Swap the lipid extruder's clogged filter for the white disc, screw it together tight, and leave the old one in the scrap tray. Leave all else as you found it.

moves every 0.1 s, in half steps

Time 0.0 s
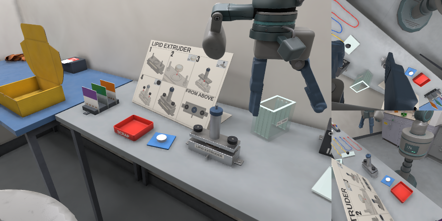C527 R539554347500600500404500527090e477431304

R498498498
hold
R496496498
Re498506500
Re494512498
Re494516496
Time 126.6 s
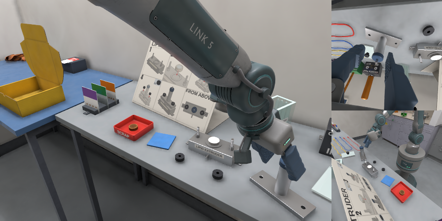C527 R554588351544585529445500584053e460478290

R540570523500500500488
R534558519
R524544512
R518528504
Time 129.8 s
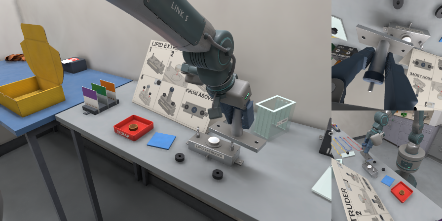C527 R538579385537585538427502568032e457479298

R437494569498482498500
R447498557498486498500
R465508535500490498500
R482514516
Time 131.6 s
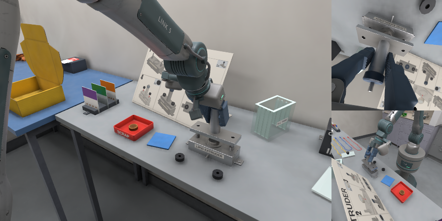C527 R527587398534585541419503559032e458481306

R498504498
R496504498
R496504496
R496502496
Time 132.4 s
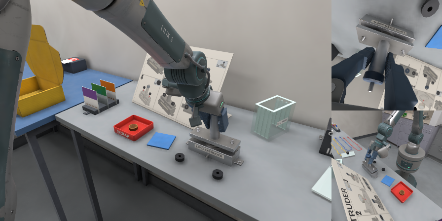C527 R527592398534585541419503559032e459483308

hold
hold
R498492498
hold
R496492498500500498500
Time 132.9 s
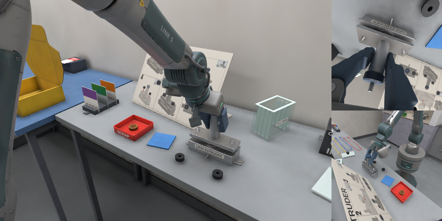C527 R527592398534585541419503559032e459483308

hold
hold
R498492498498500500500
hold
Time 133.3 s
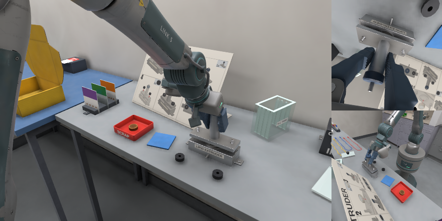C527 R527592398534584541419504559032e459483308

hold
R498498498500500500522
R498500498
R498502498500500498500
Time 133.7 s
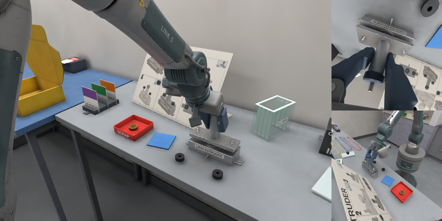C527 R527592398533585541419503559032e460483308

R498502498500500498500
hold
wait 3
R496498498
hold
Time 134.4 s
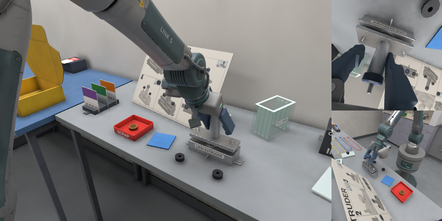C527 R527593398534585541419504559054e460483308

hold
hold
R490486498
R480472494
R470450482
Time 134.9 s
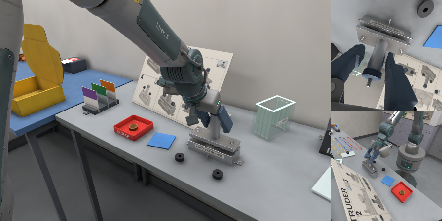C527 R525590397534584541419504559054e458482307

R466434469500498500486
R467424459496492498500
R473428456488480494500
R491454456470452486500
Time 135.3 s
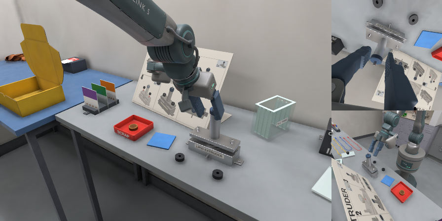C527 R519576389533585540414509551040e450477295

R509484458454424477500
R519502458446406475500
R519508456446398479500
R517512454450396483500
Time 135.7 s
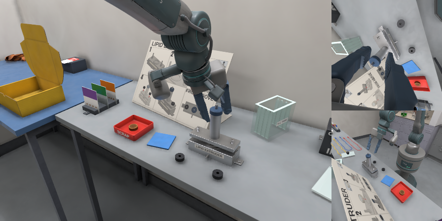C527 R522576381525593528406530482040e451477295

R517522454452394487500
R517538456456392489500
R519550456460390493500
R517566456464388499500
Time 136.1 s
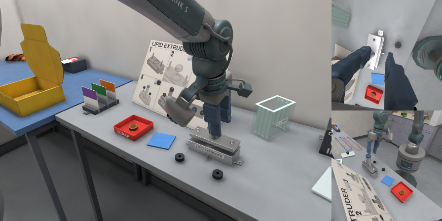C527 R526583374516597517440523423040e458480299

R517574456466388503500
R515578456472392506500
R515576458478398508500
R511560466484418508500
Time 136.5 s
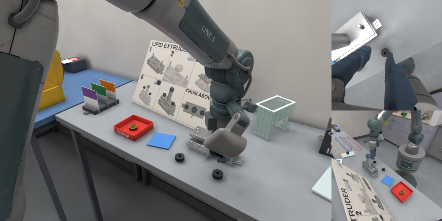C527 R530601364503600503517503402040e468485306

R506542478490442506500
R502518488496470504500
R500504494
hold
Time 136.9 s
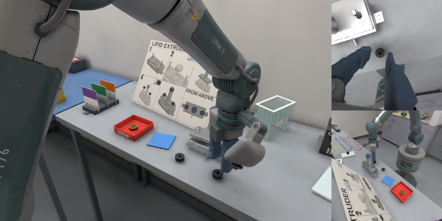C527 R531605362499600500536501407040e473487308

hold
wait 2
R498512500
R498528500
R496542502
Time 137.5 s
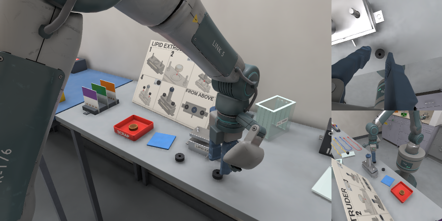C527 R531608363500600500536500407040e474488310

R498542502500498498500
R496534504
R496522504
R496508504
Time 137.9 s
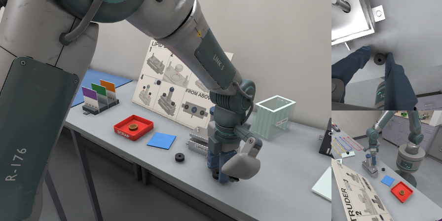C527 R530615364500600500536500407040e476491312

hold
hold
R498496500500500500482
hold
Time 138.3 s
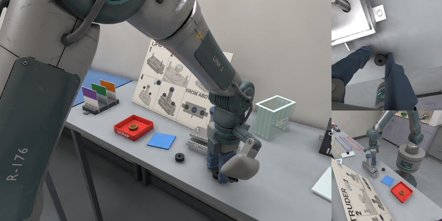C527 R530615364500600500536500407035e476491313

hold
hold
hold
R498498498500500500492
hold
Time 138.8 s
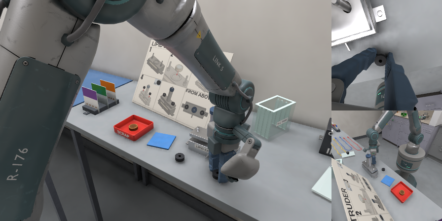C527 R530615364500600500536500407027e476491313

hold
R498476498
R498454500
R502426504
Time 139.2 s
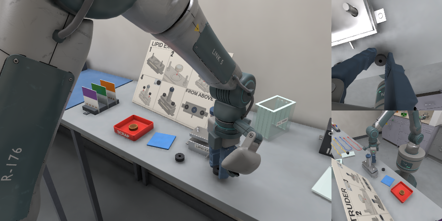C527 R530611364500600500536500407027e475489311

R506414512
R516406524
R523406532
R529410540
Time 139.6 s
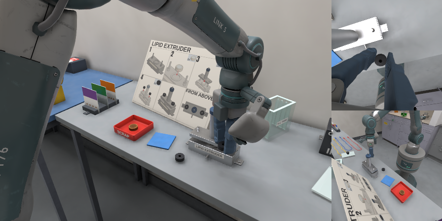C527 R533594368500600500536500407027e472487309

R531418546500498500500
R537448557
R543484561
R533528547
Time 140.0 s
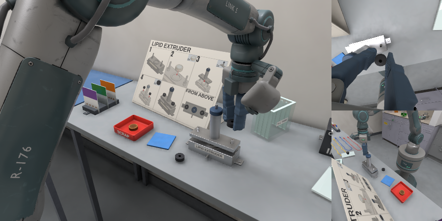C527 R542584380500600499537500407027e476492315

R520556526
R504558508
R500546502
R498522500
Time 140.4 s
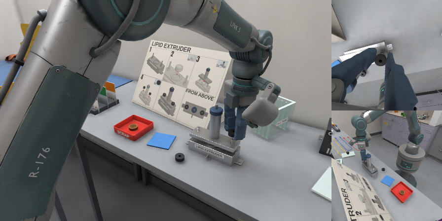C527 R544595383500600500537500407027e480496319

hold
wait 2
R498498498
R498500498
R498504498
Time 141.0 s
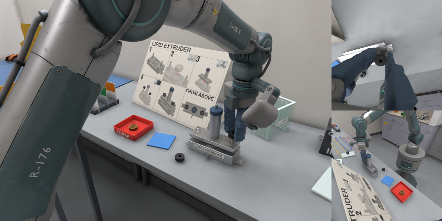C527 R544595383500600500537500407027e481496319

R498508498
R498508500
R498508500
R498506500
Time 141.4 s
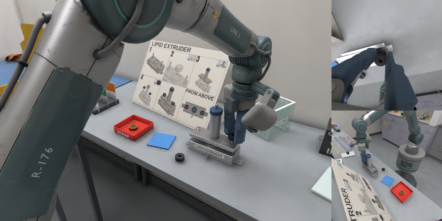C527 R544597383500600500537500407027e481497320

R498508498
R498506498
R498506498
hold
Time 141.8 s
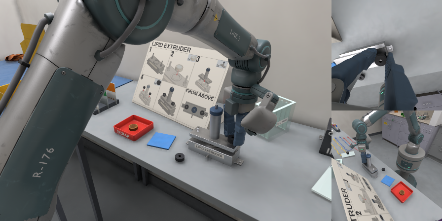C527 R544599383500600500537500407027e481497320

hold
R494500496500524500500
R492500494500554500500
R486500492500588500500
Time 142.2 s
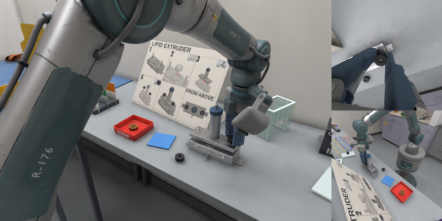C527 R543599382500600500515500401027e481497320

R482500492500610500500
R480500494500622500500
R480500498500626500500
R480500502502626500500
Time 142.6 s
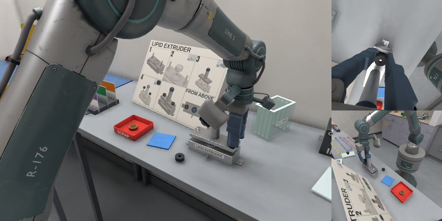C527 R540599381500600500436500423027e479496319

R480500506502626500500
R482500510502626500500
R484500512502622500500
R488500512502602500500
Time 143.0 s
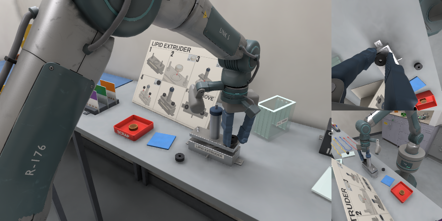C527 R537599383500600500400500497027e478495320

R490500510502574500510
R494500502500518500509
R496498494500464500500
R502494488502416500500
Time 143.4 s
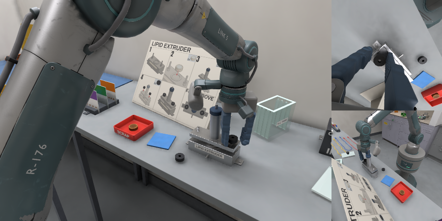C527 R537599383500600499400500500036e478495320

R504494484502390500500
R508496484500376500500
R512498486500374500500
R516498492500374500500
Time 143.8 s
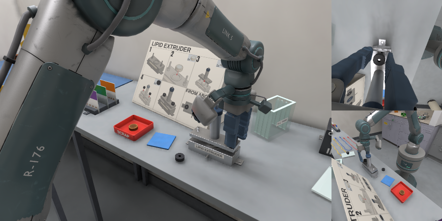C527 R539599381499600500433500426036e478495319

R518498496500374498500
R518498502500374498500
R518496506500378498500
R512496508500398500500
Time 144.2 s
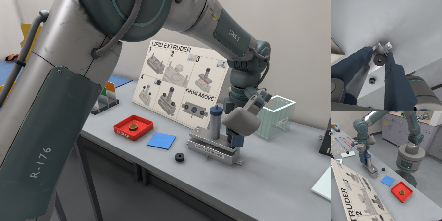C527 R543599382500600500512500401036e481497319

R506496506500426500486
R500498502500482500500
R494498498500536498500
R488498496500584498500
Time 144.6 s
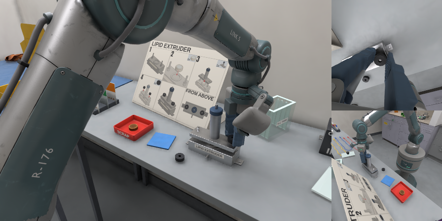C527 R543599382500600500516500401029e481497320

R484498494500612500500
R482498496500626500500
R480498500500628500490
R482498504502628500500
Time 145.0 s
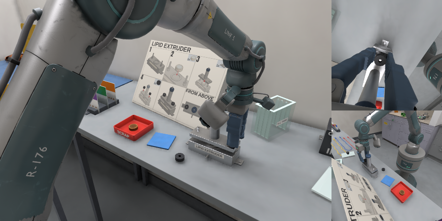C527 R540599381500600499437499423028e479496319

R482498506502626500500
R484498510502626500500
R486498512502622500500
R490498510502604500500
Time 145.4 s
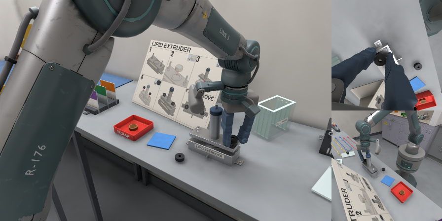C527 R537599383500600499400500497028e478495320

R492498508502574500510
R496498500500518498507
R498498494500464498500
R500496488502416500500
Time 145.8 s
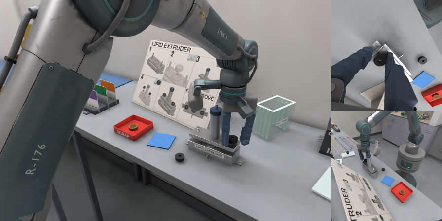C527 R537599383500600499400500500036e478495320

R504496484502390500500
R508496484500376500500
R512498486498374500500
R516498492498374500500
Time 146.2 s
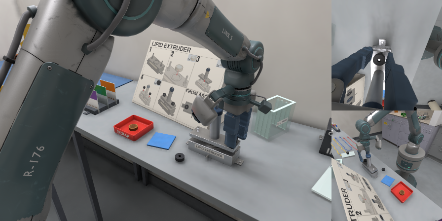C527 R539599381500600500433500426036e478495319

R518498496500374500500
R518496502500374500500
R516496506500378498500
R512498508500398498500
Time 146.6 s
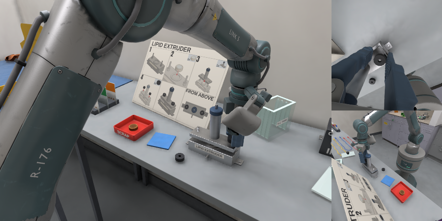C527 R543599382500600500512500401036e481497320

R506498508500428500486
R500498502500482500500
R494498498500536500500
R488496494500584498500
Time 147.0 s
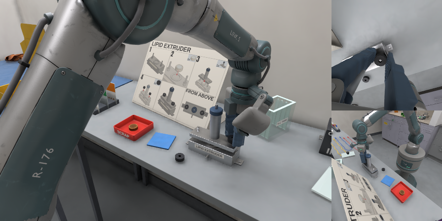C527 R543599382499600499515499401028e481497320

R484496494502612498500
R482496496502624500500
R480496498502626500490
R480496502502626502500
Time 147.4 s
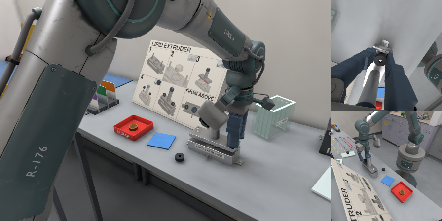C527 R540599381501600500436500423028e479496319

R482496506502626502500
R484496510502626502500
R486496512502622500500
R488496510502602500500
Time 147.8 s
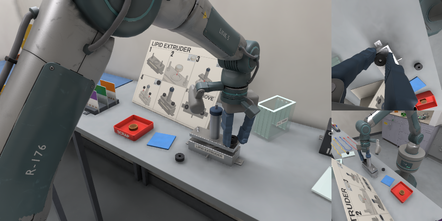C527 R537599383500600499400500497028e478495320

R492496508502576500500
R494496504502544500500
hold
hold
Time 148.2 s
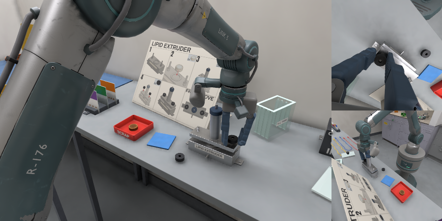C527 R537599384500600500403500524028e478495320

hold
R496496496500474500510
R498496492500444500508
R500496486500410500500
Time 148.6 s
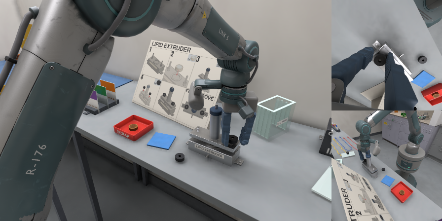C527 R537599383500600500400500501038e478495320

R504496484500388498500
R508498484500376498500
R512498486500374500500
R516498490498374500500
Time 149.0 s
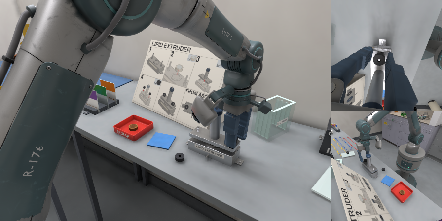C527 R539599381500600500433500425036e478495318

R518498496498374500500
R518498502500374498500
R518498506500378500500
R512498508500398500500
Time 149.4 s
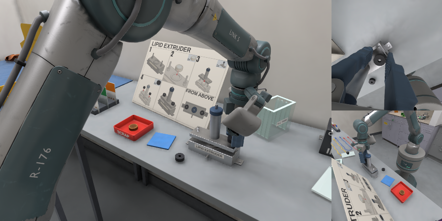C527 R543599382499600500512500401036e481497319

R506498508500428500486
R498496502500482498500
R494496498500536498500
R488496494500584498500
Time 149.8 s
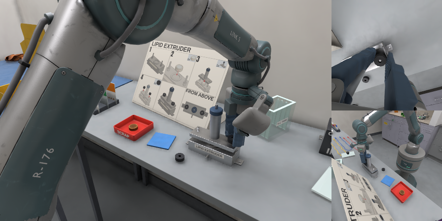C527 R543599382500600499515499401028e481497320

R484496494502612500500
R480496496502624500500
R480496500502626500500
R480496502500626500490
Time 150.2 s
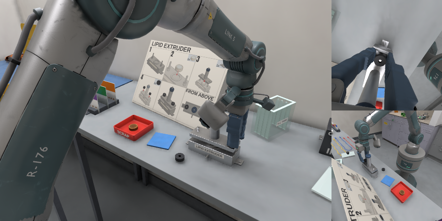C527 R540599381500600500445500417028e479496319

R482496506502626500500
R484496510502626500500
R486496512502622500500
R488496512502602500500
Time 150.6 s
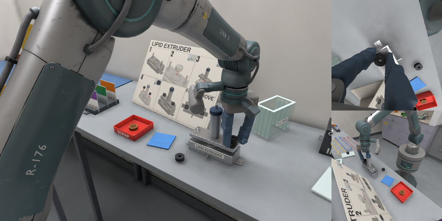C527 R537600383500600499401500488028e478495320

R492496508502572500510
R494496502502518500508
R496496494502464498500
R500496488502416498500
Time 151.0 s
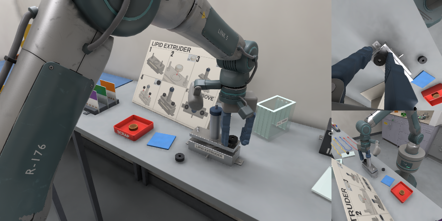C527 R537599383500600500400500501036e478495320

R506496484500388500500
R510498484498376500500
R512500486498374500500
R514498490500374500500
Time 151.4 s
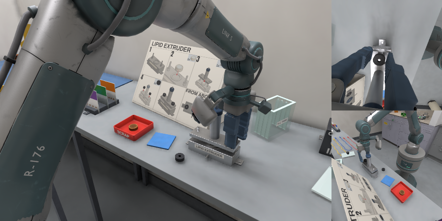C527 R539599381500600500433500425036e478495319

R518498496500374500500
R518496502500374500500
R518496506500378498500
R512496508500398498500
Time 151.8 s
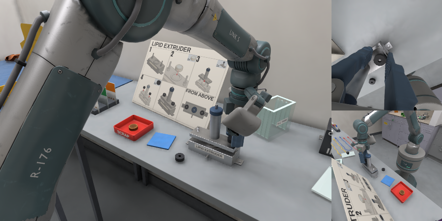C527 R543599382500600500512500401036e481497319

R506498508500428498486
R498498502500482500500
R494498498500536500500
R488498494500584500500
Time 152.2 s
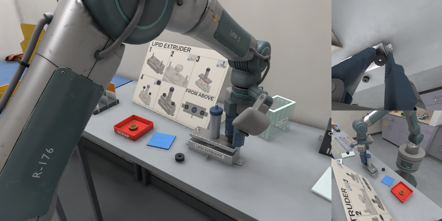C527 R543599382500600499516499401029e481497320

R484498494502612500500
R482498496502624500500
R480498500500626500490
R482498502500626500500
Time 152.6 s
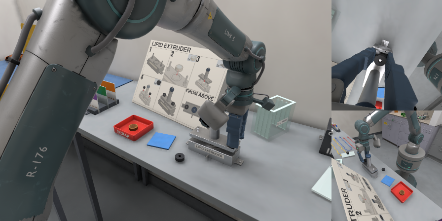C527 R540599381500600499436500423028e479496319

R482498506502626500500
R484498510502626500500
R486498512502622500500
R490498510502602500500
